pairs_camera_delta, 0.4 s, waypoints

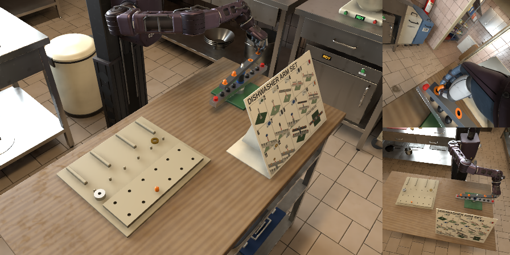R 300 -347 1498, 6 75 66, 92 22 -33, 5, tips 13 31 104, 20 50 105, 5 46 104, -9 36 47, -18 35 43. Base. Camera 913, 1 -73 -68

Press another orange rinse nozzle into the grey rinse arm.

position x=+1 y=-7 z=-9 rotation rx=+1.8 ry=+0.8 rz=-0.8 grip=-5 thumb thumb_x=+3 thumb_y=+17 thumb_z=-7 index index_x=-3 index_y=-14 index_z=-6 middle middle_x=+0 middle_y=-4 middle_z=-2 ring ring_x=+0 ring_y=-1 ring_z=+0 little little_x=+0 little_y=+0 little_z=+0 | base forward=+0 left=+0 turn_left=+0.0
